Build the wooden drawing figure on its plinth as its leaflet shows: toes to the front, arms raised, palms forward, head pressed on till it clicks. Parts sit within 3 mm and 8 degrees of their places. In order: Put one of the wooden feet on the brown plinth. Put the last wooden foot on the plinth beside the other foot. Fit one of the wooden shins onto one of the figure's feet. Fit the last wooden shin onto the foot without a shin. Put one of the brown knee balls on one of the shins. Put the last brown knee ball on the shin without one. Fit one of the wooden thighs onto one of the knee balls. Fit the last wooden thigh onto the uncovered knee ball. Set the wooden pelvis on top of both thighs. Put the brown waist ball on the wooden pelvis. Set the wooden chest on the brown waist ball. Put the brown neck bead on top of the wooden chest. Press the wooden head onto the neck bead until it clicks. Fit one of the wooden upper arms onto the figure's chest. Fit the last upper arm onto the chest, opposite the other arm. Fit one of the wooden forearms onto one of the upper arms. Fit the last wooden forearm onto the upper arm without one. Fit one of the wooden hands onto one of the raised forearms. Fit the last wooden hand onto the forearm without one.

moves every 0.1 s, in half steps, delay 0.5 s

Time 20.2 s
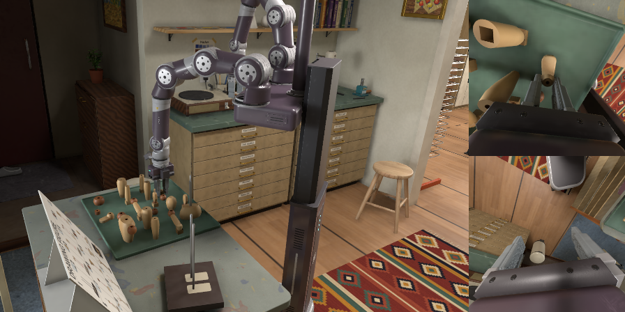C523 R506617707501600499461499408094e526496689 L432700608501600500580499560025e444575603

L502464500
L502464500
L502468500
L502480498
L502490498
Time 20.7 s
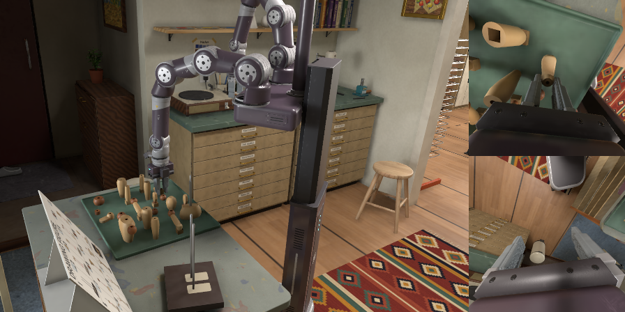C523 R506617707501600499461500408094e526496689 L432698608500600500580500560024e444573603

hold
hold
hold
L502476498
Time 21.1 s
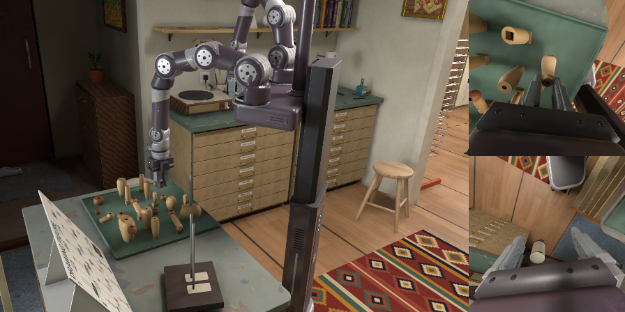C523 R506617707501600499461499408094e526496689 L432690608500600500580500560024e444565603

L500450490500504500500
L500434462500516500500
L500434431500528500500
L499434413500536500500
L500438405500540500500
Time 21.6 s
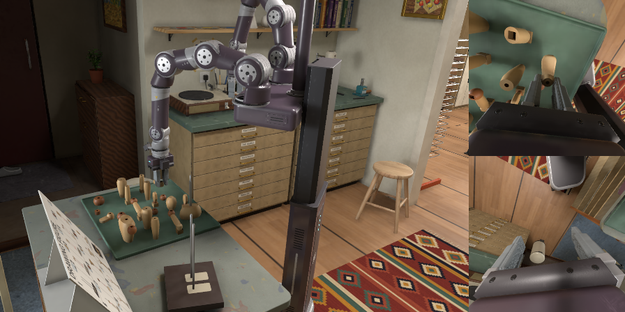C523 R506617707501600499461499408094e526496689 L432689608501600500580499560024e444564603

L502440402500540498500
L504442404500540498500
L506442404500540498500
L508444403500540500500
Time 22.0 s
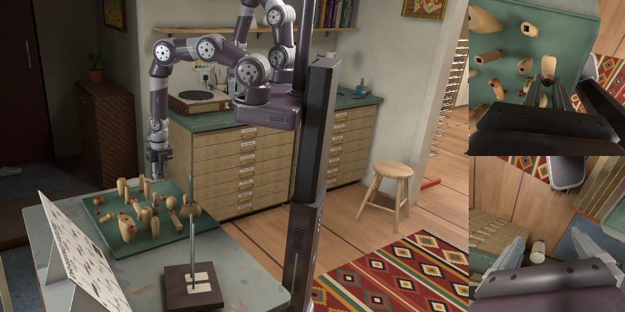C523 R506617707501600499461499408094e526496689 L432679603500600500585500553024e443552597

L512446401500540500500
L514450400498540500500
L517454400498538498500
L519456399498540498500
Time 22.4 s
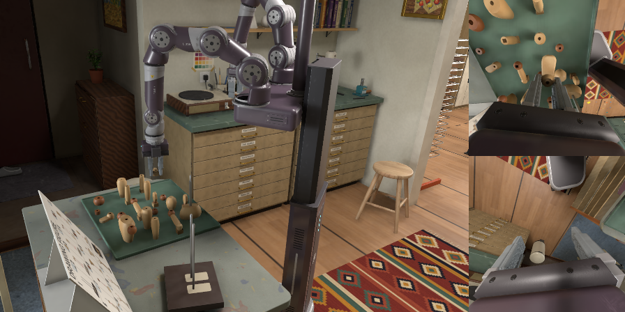C523 R506617707501600499461499408094e526496689 L431664582500600500597500524025e444539581

L521458399498540498500
L526462400498540498500
L530466402500540500500
L532468401500540500500
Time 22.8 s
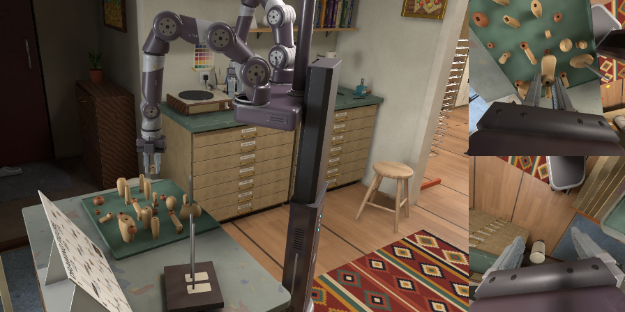C523 R506617707501600499461499408094e526496689 L433653562500600501600500496024e449528564

L536472401498540498500
L538476402498540498500
L540480404498540498500
L545484405498538498500
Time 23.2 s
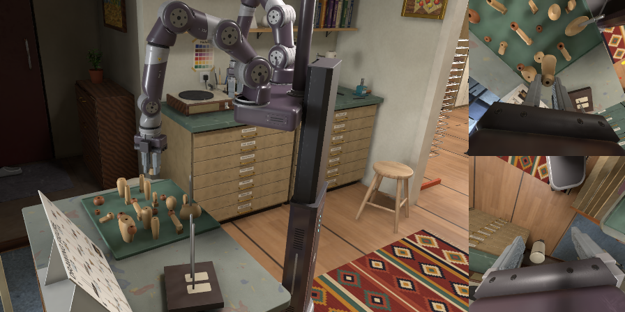C523 R506617707501600499461499408094e526496689 L437644542500600501595500468024e457521550

L549488404498538500500
L551490406498540500500
L554492410498540498500
L556492411498540498500
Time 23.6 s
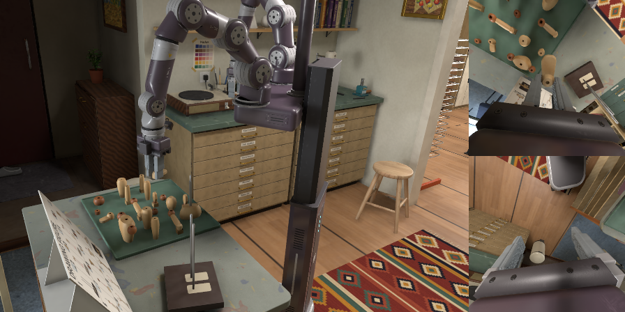C523 R506616707501600499461499408094e526496689 L443638522500600501582501442024e466517538

L556494413498540498500
L558498413498540498500
L561500415500540498500
L561502419500538500500
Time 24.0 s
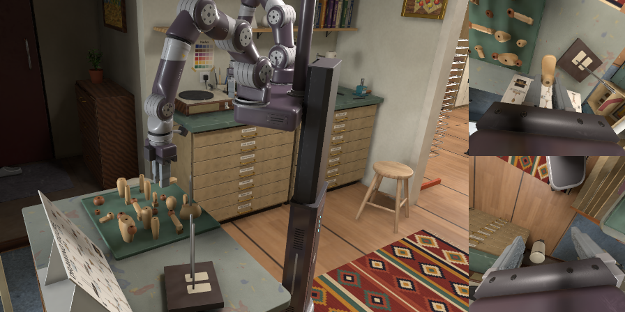C523 R506616707501600499461499408094e526496689 L452635502500600502563501422024e475518528

L555510430498534500500
L545516442498528500500
L528518465498516498500
L512518486498506498500
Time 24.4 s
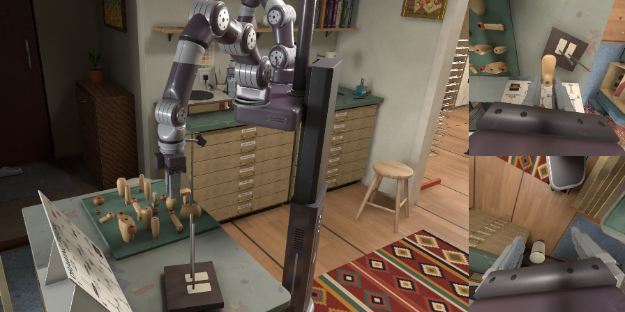C523 R506616707500600499461499408094e526496689 L463633484501600502538501407024e484520519

L503514495498502500500
L502510500
L502506500
hold
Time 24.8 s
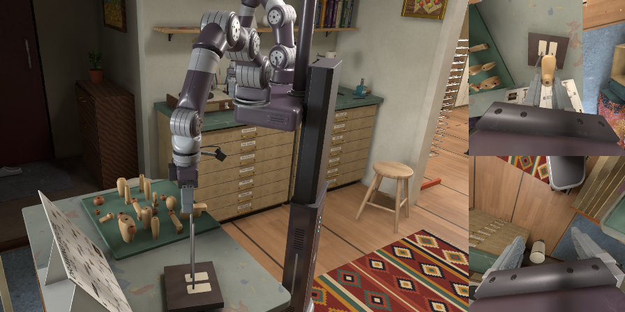C523 R506616707500600499461500408094e526496689 L474635469501600502514502401024e491526511

L502504502
hold
hold
L500500502
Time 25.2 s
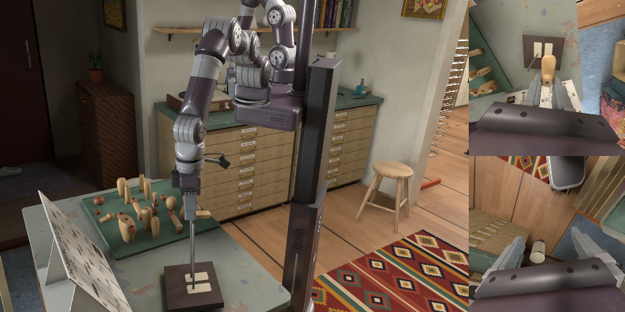C523 R506616707500600499461500408094e526496689 L475638467501600501512501401024e492529510

hold
hold
hold
hold
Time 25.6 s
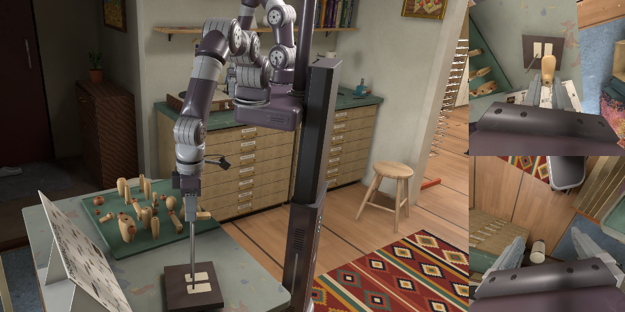C523 R506616707500600499461500408094e526496689 L476639467501600501512501401024e492529509

L501500504
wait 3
L502504502500502500500
L502508500
L502510500500502500500
L502512500
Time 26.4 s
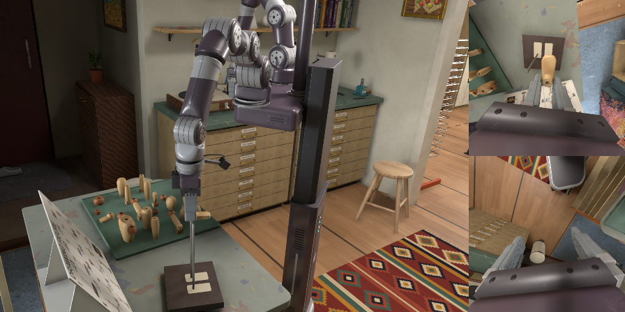C523 R506616707500600499461500408094e526496689 L475638467501600501512501401024e491529510

L504512499498502498500
L502512500
L502512502500500500500
L501512504
L502510502
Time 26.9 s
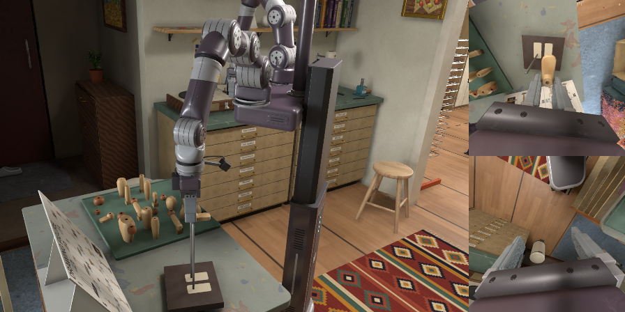C523 R506616707500600499461500408094e526496689 L476640467501600501510501401024e491530509

hold
L501502504
hold
hold
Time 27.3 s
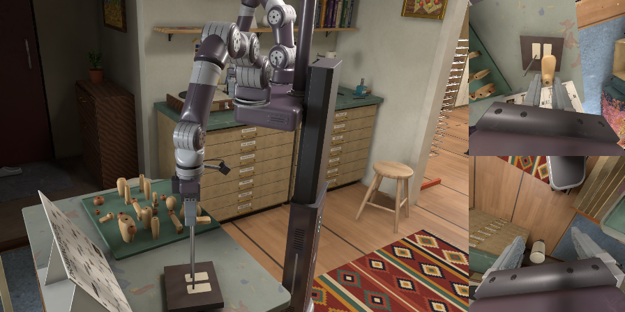C523 R506616707500600499461500408094e526496689 L476642467502600501510501400024e491532508

L500516502499500504500
L502532502500500510500
L502534502499500518500
L500526502498500523500
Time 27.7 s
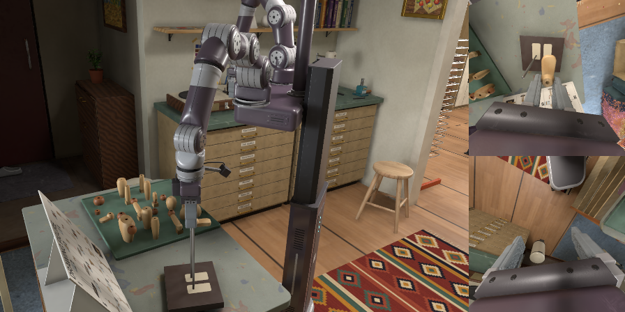C523 R506616707500600499461500408094e526496689 L476643467501600501510501400024e491533508

L500518502496500525500
L502512502498500525500
L502510502498500523500
L502510502498500523500
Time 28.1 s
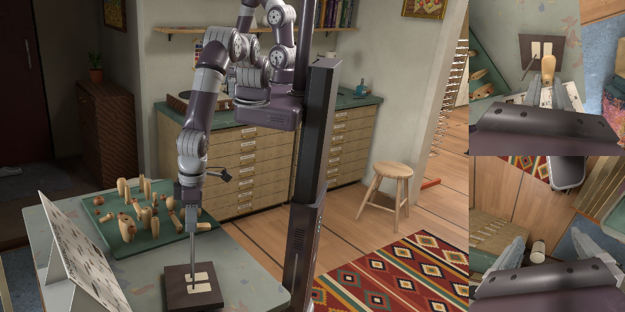C523 R506616707500600499461500408094e526496689 L476647467497600501510501400024e492535507

L502510502498500523500
L502510502498500523500
L502510502498500523500
L503510504498500523500
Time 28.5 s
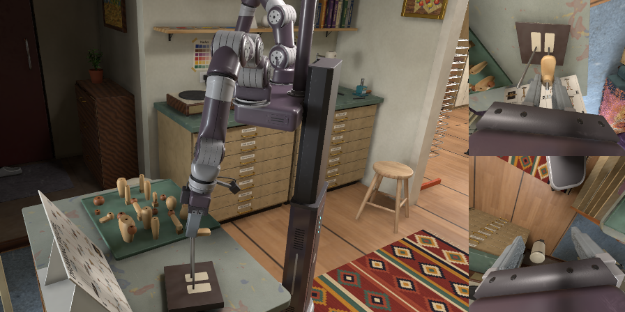C523 R506616707500600499461500408094e526496689 L476650467479598499509501400025e497537505

L503510504498500523500
L502514502498500523500
L502516502498500523500
L503520504499500520500
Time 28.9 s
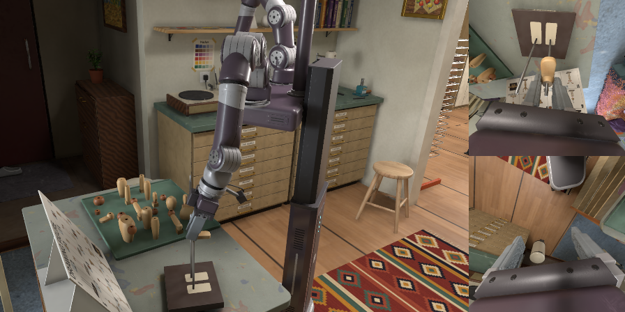C523 R506616707500600499461500408094e526496689 L476652467463593497509501400025e503540504

L503536504500500514500
L503556504499500506500
L502568502
L502570502
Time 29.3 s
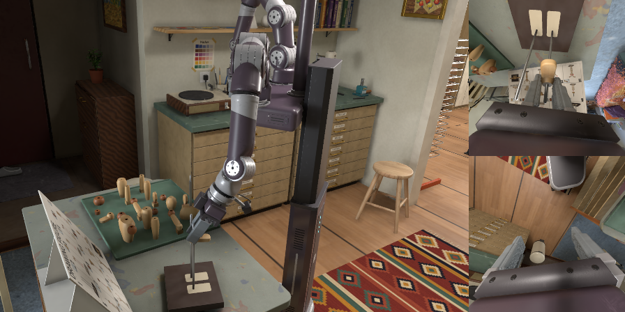C523 R506616707500600499461500408094e526496689 L475654466449586496509501400025e509545503

L502570502
L502570502
L502570502
L502570502
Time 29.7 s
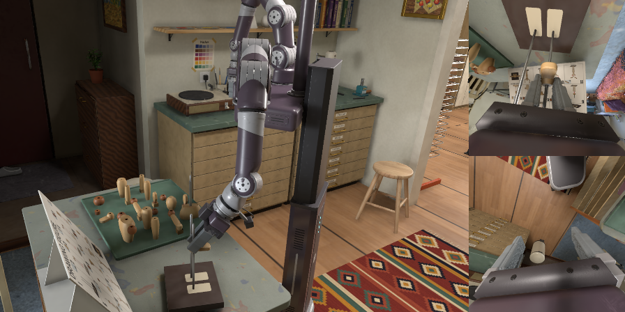C523 R506616707500600499461500408094e526496689 L476663467439579495509501400025e513554502

L502570502
L502566502
L500552502
L500538502
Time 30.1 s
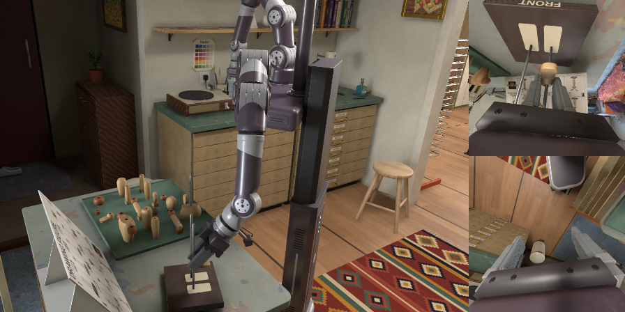C523 R506616707500600499461500408094e526496689 L476677467439579495509501400025e513569501

L500520502
hold
hold
L500502502500500500510
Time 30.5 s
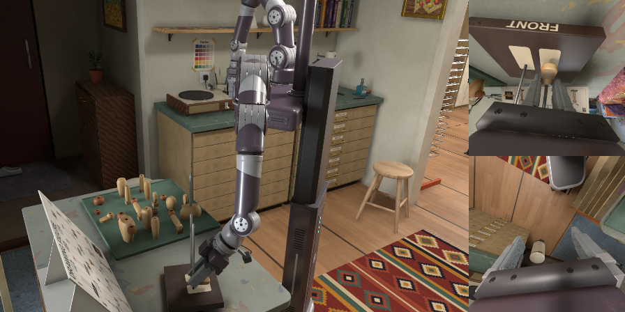C523 R506616707500600499461500408094e526496689 L476691467439579495509501400025e513584503

L500502502500500500508
hold
hold
hold
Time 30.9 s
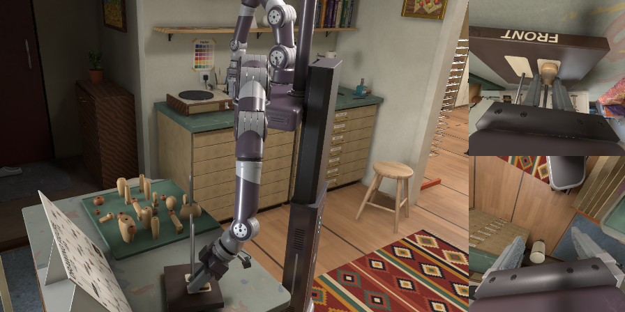C523 R506616707500600499461500408094e526496689 L476694467440579495509501400025e513589504

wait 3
L504482501
L509462503
L513452504
L519454507
L540458511
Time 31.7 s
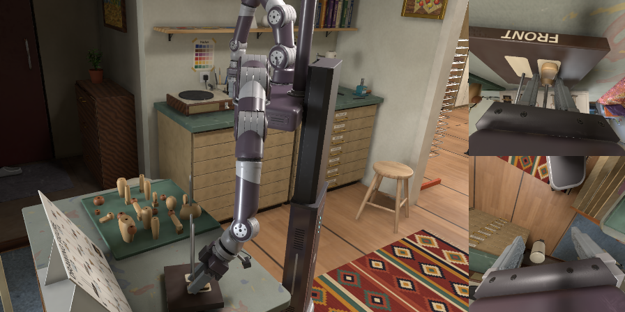C523 R506616707500600499461500408094e526496689 L476694467440580495509501400033e513589504

L564464518e549452488
Re504498497 L585468520e562456494
L590472525502502500507
L568476541501512496500
